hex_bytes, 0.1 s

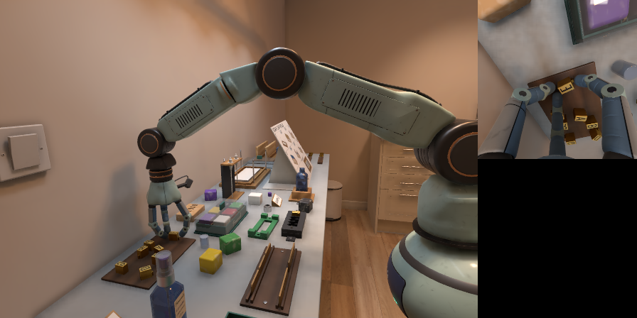R -210 339 686, 1 100 0, 37 0 -93, 26, tips 0 -13 148, 34 20 147, -10 6 147. Base. Camera 369, -1 20 98, 100 4 0

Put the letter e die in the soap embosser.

800800800800800800E468008007F38008008008008007F3800800800
